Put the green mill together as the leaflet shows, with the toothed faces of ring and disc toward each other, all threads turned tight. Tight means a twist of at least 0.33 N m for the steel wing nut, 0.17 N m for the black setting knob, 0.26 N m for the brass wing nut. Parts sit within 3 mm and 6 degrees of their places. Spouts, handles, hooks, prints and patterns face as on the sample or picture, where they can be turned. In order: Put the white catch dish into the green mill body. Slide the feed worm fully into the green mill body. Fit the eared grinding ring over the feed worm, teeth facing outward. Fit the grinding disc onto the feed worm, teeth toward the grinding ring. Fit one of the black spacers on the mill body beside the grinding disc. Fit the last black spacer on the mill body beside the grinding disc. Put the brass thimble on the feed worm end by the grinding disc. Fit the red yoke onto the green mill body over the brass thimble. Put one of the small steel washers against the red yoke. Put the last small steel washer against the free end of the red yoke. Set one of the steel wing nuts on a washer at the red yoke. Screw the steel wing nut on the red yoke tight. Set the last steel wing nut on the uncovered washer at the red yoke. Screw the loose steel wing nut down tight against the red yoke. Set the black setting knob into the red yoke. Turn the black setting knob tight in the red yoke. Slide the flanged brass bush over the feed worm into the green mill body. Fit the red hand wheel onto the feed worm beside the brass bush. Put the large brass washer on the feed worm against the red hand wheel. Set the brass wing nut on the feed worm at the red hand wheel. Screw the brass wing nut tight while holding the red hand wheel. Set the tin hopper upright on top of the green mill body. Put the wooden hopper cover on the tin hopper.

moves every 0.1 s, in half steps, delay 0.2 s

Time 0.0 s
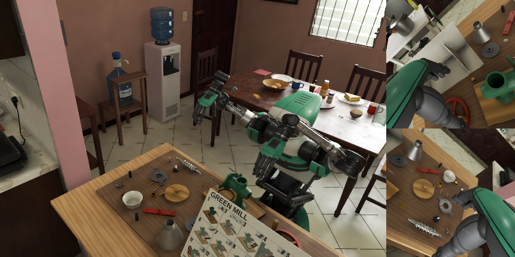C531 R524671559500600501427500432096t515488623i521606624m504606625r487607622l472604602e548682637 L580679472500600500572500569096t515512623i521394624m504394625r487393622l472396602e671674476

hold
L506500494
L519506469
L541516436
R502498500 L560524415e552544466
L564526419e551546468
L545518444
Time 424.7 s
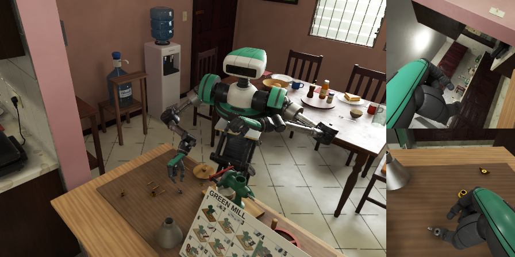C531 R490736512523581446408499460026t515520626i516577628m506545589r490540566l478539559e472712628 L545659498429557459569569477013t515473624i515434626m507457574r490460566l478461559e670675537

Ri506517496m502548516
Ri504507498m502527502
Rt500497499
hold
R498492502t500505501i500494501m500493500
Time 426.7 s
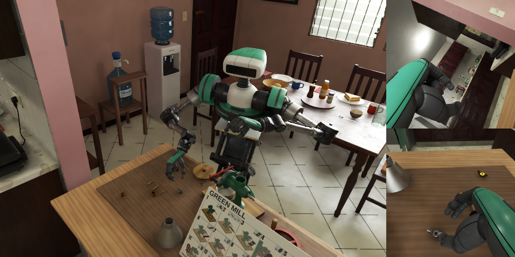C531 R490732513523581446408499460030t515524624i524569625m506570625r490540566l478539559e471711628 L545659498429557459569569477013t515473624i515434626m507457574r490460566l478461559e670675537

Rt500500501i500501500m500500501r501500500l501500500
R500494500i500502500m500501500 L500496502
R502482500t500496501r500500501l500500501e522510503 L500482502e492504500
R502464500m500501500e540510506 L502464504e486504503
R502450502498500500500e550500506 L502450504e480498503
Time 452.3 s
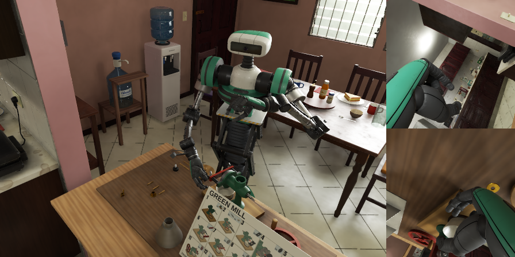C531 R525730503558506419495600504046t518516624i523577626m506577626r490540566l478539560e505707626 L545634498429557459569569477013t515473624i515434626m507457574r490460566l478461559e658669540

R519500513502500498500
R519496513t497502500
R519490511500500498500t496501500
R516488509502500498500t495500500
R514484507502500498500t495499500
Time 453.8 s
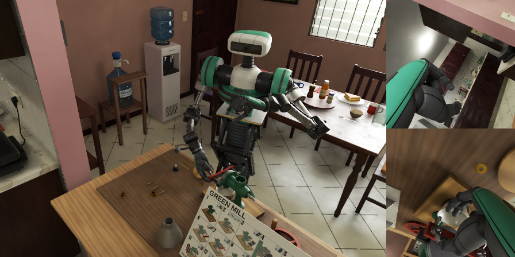C531 R529721506559506419501600509047t513515624i523577626m506577626r490540566l478539560e505707627 L545634498429557459569569477013t515473624i515434626m507457574r490460566l478461559e658669540

R483500489502500498500t503499501
R484504491502500498500t504499501
R486506491502500498500
R488510491502500498500t504500500e490492490
R490514492502500498500t504501500e486492493
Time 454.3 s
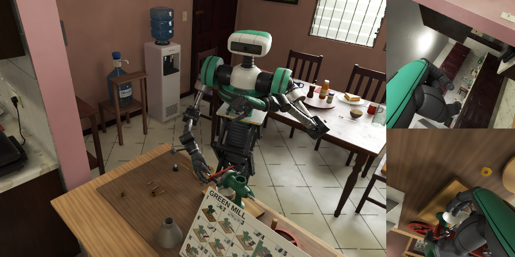C531 R525722503559506419503599510048t514514625i523577626m506577626r490540566l478539560e504706624 L545634499429557459569569477013t515473624i515434626m507457574r490460566l478461559e658669540

R490518494502500496500t503502500e490494496
R492518496t503503500
R496518498502500498500
R502520502504500498500t502504500
R502516502
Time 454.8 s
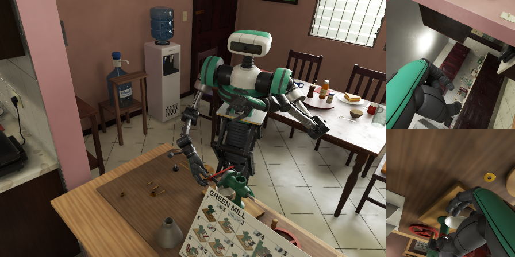C531 R524726502559506420506599512049t516513625i523577626m506577626r490540566l478539560e503704623 L545634499429557459569569477013t515473624i515434626m507457574r490460566l478461559e658669540

Rt501505500
hold
Rt500505499
hold
hold
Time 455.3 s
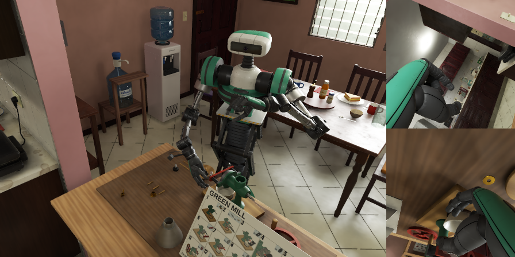C531 R524728502559507420506599513046t516516625i523577626m506577626r490540566l478539560e503705623 L545634498429557459569569477013t515473624i515434626m507457574r490460566l478461559e658669540

hold
Rt499503500
R502502502
R506508504500500498500t499503500
R510512508502500498500t499503500
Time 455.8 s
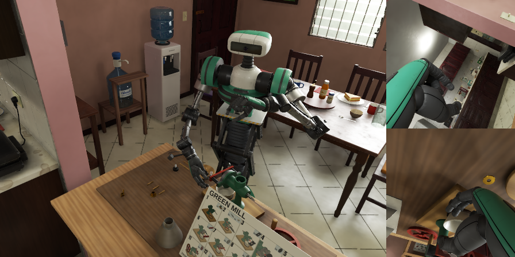C531 R524728502559507420506599513045t516517624i523577626m506577626r490540566l478539560e503705623 L545634498429557459569569477013t515473624i515434626m507457574r490460566l478461559e658669540

R512514509502500498500
R515512511502500498500t498503500
R517508511502500498500
R517502511502500498500t498503499
R519498513502500498500
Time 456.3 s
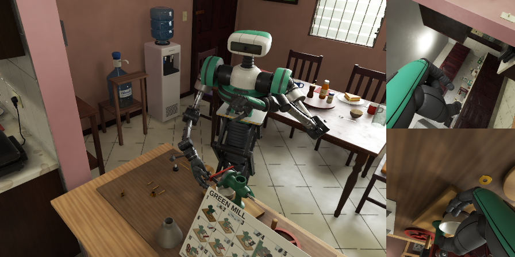C531 R527731504559507420508599514045t516517625i523577626m506577626r490540566l478539560e505706625 L545634498429557459569569477013t515473624i515434626m507457574r490460566l478461559e658669540

R519494513502500498500
R517490511502500498500
R514486509t497499500
R512484507500500498500t497498500
R510480506502500496500t496497501
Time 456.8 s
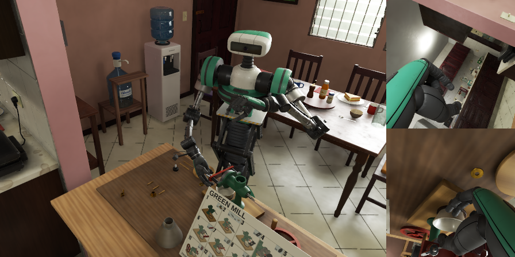C531 R531729508559507420510598516042t516520624i523577626m506577626r490540566l478539560e506707627 L545634498429557459569569477013t515473624i515434626m507457574r490460566l478461559e658669540

R506478504t496496501
R504476500t497495501
R498478498500500498500t498495500
R496480496502500498500t499495500
R492482494502500498500t500495500
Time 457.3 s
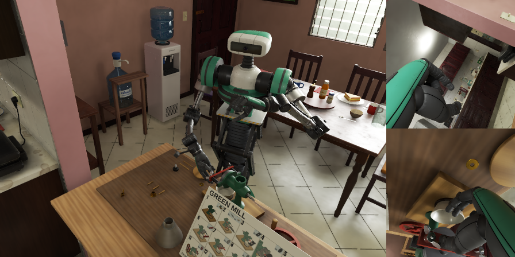C531 R532724508559506420513598517044t513518625i523577626m506577626r490540566l478539560e505707627 L545634498429557459569569477013t515473624i515434626m507457574r490460566l478461559e658669540

R488484493502500498500t502496500
R486488491502500498500
R485492489502500498500t503498500
R485496489502500496500t503498500
R483498489t503499500
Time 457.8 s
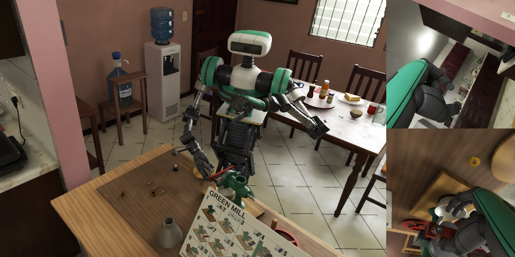C531 R529721506559506420515597519048t513515624i523577626m506577626r490540566l478539560e504706624 L545634498429557459569569477013t515473624i515434626m507457574r490460566l478461559e658669540

R483504489502500498500t503500500
R486508491502500498500t503500500
R486510491502500498500
R488514493502500498500t504500500
R492518494502500496500
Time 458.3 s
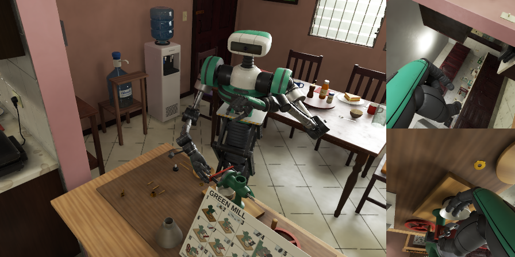C531 R525722503560506420517597520048t514515624i523577626m506577626r490540566l478539560e503704621 L545634499429557459569569477013t515473624i515434626m507457574r490460566l478461559e658669540

R496520496t503502501
R498518500502500498500e492496500
R502520502504500498500e488496503
R504520504t502504500
R508518506502500498500
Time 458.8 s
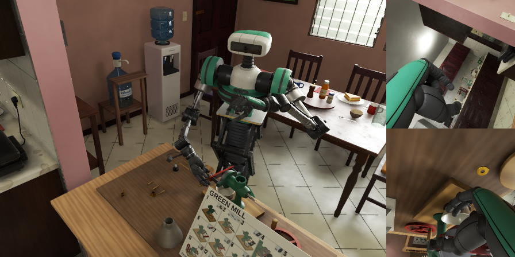C531 R525727503560506420519596522049t516514625i523577626m506577626r490540566l478539560e502703620 L545634499429557459569569477013t515473624i515434626m507457574r490460566l478461559e658669540

R512514507502500498500t502505499
R514512509502500496500t501505499
R517508511t500505499
R517504513502500498500
R517500513502500498500t498504499
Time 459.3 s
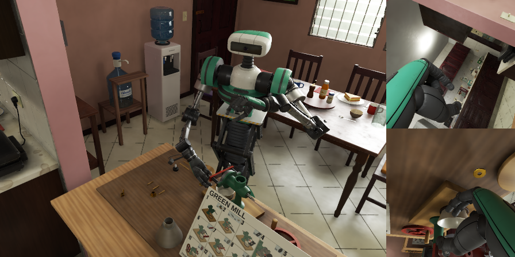C531 R528730505560506420521595523047t518516624i523577626m506577626r490540566l478539560e504705622 L545634498429557459569569477013t515473624i515434626m507457574r490460566l478461559e658669540

R517496513502500498500
R517494511502500498500t497503500
R517488511502500498500t496502500
R514484509502500498500t495501500
R512480507t495499500
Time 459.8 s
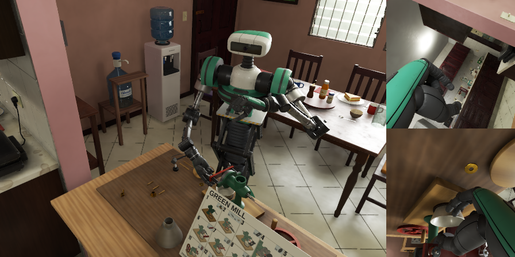C531 R532729508560506420524594525042t518520624i523577626m506577626r490540566l478539560e505706625 L545634498429557459569569477013t515473624i515434626m507457574r490460566l478461559e658669540

R508480504502498498500t495498500
R504478502t496497500
R500476498502500498500t497496501
R498478498t498495501
R496482496500500498500t499494501
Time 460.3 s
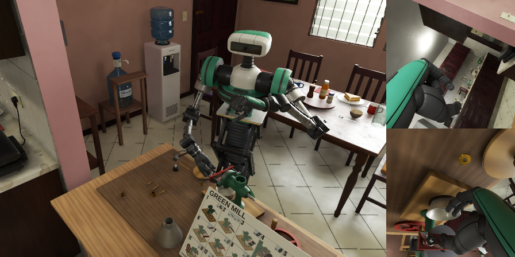C531 R533724509560507421525593527042t513520624i523577626m506577626r490540566l478539560e504706625 L545634498429557459569569477013t515473624i515434626m507457574r490460566l478461559e658669540

R496488496500500498500t500494500
Rt501494500
R498498498t502494500
Rt503495500
hold
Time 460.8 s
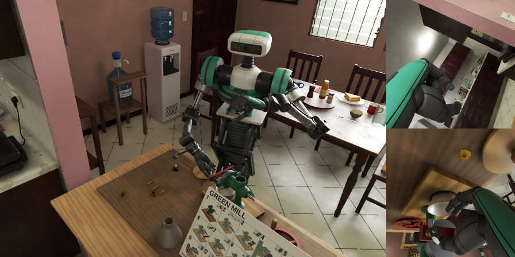C531 R533722508560506421526593527046t512517624i523577626m506577626r490540566l478539560e504705624 L545634498429557459569569477013t515473624i515434626m507457574r490460566l478461559e658669540

Rt504496500
hold
Rt504497500
hold
R496498498t503498500
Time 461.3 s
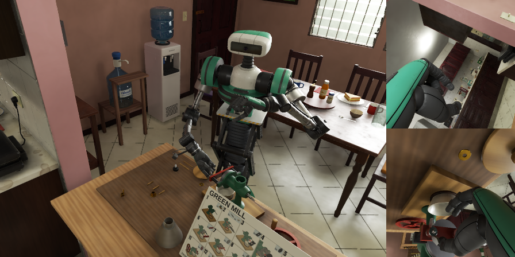C531 R533722508560506421526593527047t514515624i523577626m506577626r490540566l478539560e504705624 L545634499429557459569569477013t515473624i515434626m507457574r490460566l478461559e658669540

R492494494
R488490493t503498501
R486490491
R483494489t503497501
R481496487
